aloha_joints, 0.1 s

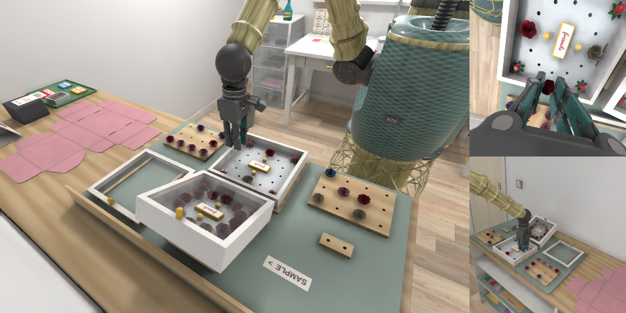R joints 156 13 1 108 -17 -50 87, 694 -311 97, 0 -1 -100, 99 16 0, 21. Torso joints 458. Base. Camera 1130 94 528, -56 -53 -64, -67 74 -4
[2.725, 0.230, 0.011, 1.876, -0.291, -0.865, 1.517, 0.18, 0.458, 0.000, 0.000, 0.000]

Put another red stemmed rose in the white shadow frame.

[2.690, 0.217, 0.024, 1.888, -0.281, -0.818, 1.530, 0.17, 0.458, 0.000, 0.000, 0.000]
